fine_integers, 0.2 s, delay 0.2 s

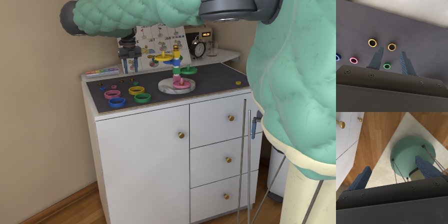R 441 -82 656, -14 10 -98, -56 -83 0, 110. L 907 473 860, 0 0 -100, 23 -97 0, 41. Camera -634 472 1329, 90 -11 -42, -13 -99 -3
44149,-8178,65623,-29448,9017,2581,11000,90710,47280,86006,31195,3580,19,4118

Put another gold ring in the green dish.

44148,-8172,65623,-29448,9014,2578,11000,90686,47259,85642,31202,3443,9,4118
